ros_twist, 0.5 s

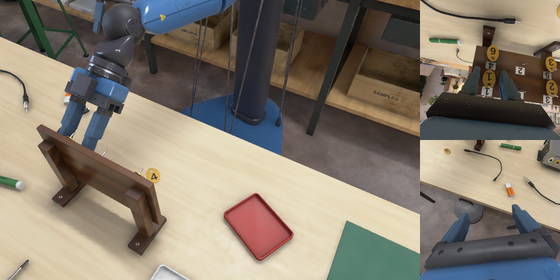R 491 -51 111, 66 26 -71, 57 -79 24, 94. L 777 185 122, 78 14 -62, -18 98 0, 44. Base. Camera 918 618 574, -50 -42 -76, -64 77 0

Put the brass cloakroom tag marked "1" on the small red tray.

right_twist: {linear: {x: 0.000, y: 0.000, z: 0.000}, angular: {x: 0.00, y: 0.00, z: 0.00}}
right_gripper: {position: 0.094}
left_twist: {linear: {x: 0.001, y: -0.001, z: 0.001}, angular: {x: -0.01, y: 0.01, z: 0.00}}
left_gripper: {position: 0.023}
cmd_vel: {linear: {x: 0.000, y: 0.000}, angular: {z: 0.000}}
